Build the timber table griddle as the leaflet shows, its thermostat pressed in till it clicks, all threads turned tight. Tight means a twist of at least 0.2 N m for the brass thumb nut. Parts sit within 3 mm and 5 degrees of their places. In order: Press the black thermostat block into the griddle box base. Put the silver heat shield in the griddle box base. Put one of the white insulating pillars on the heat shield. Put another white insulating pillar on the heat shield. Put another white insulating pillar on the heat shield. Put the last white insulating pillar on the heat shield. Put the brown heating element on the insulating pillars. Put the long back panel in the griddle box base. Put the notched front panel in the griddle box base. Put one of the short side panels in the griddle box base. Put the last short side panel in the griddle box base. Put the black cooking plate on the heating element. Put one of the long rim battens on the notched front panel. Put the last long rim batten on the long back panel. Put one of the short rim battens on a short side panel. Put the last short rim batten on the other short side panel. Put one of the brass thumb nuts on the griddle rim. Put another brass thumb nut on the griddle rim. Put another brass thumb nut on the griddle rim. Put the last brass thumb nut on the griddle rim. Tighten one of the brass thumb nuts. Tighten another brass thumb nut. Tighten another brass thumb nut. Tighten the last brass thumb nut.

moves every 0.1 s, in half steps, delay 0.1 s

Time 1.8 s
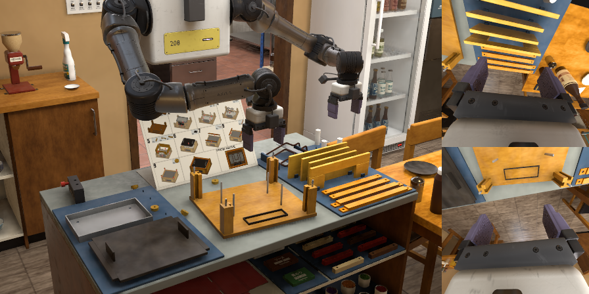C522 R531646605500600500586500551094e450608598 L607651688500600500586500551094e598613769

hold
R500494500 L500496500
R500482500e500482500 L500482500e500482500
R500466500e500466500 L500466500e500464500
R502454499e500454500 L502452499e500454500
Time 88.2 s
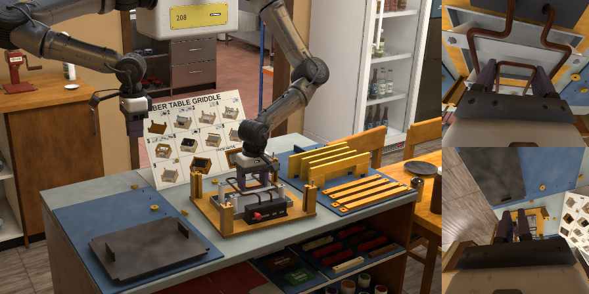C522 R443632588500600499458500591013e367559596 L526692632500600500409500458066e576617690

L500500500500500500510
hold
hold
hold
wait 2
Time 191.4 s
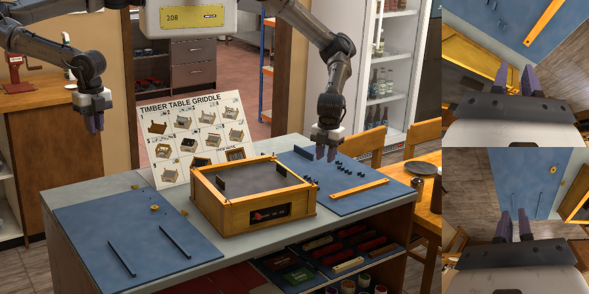C522 R413633601500600500577500563015e341563630 L588676649500600501578501438028e606602724

L597528534500532500500
L594536531499532498500
L583544528499528498500
L566554523500522500500
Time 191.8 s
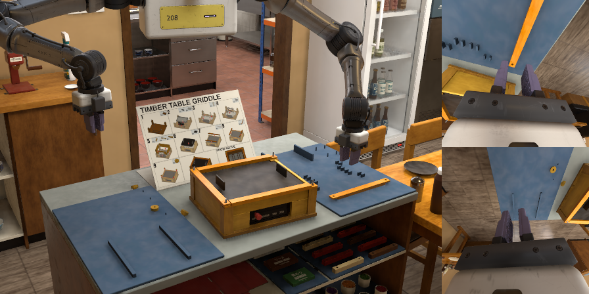C522 R413633601500600500577500563015e341563630 L609682656500600501561501421028e610594726

L545554515500514500500
L521546508500508500500
L507528502
L503512501
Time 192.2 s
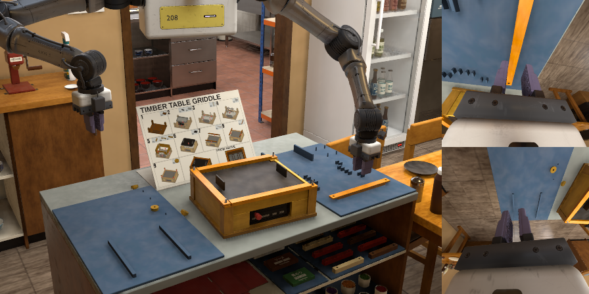C522 R413633601500600500577500563015e341563630 L620693660499600501551501414028e609598724

L500502500
hold
hold
L500500500
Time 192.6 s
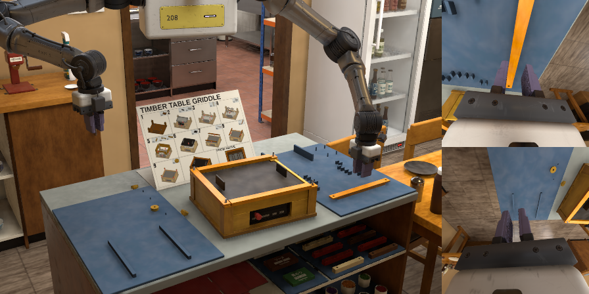C522 R413633601500600500577500563015e341563630 L620695660500600501551501414028e608599724

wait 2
L500502500
L500516500
L500534500
L500554500497500499500
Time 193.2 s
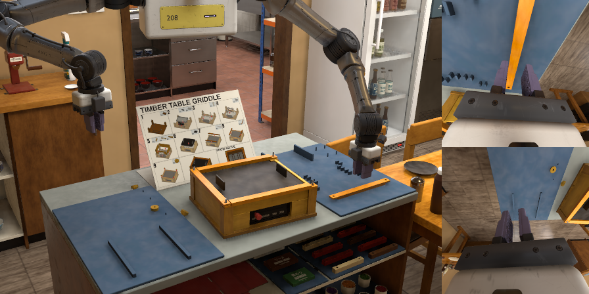C522 R414633601500600500577500563015e341563630 L620697660500600501551501414028e607600723

L500564500
L500556500
L500538500
L503518501
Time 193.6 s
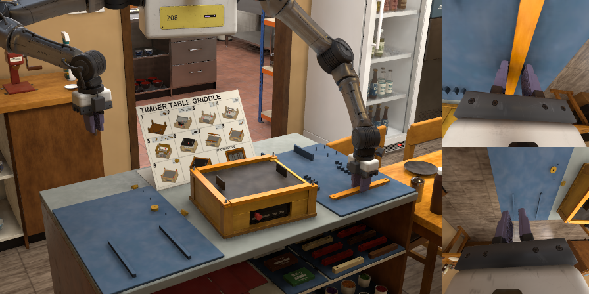C522 R413633601500600500577500563015e341563630 L620709660500600500551500414028e602607719

hold
hold
L500500500500500500472
hold
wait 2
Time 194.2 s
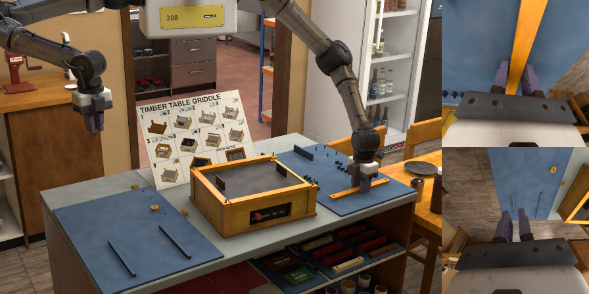C522 R413633601500600500577500563015e341563630 L620710660500600500551500414028e601609718

hold
hold
hold
hold
L500488500
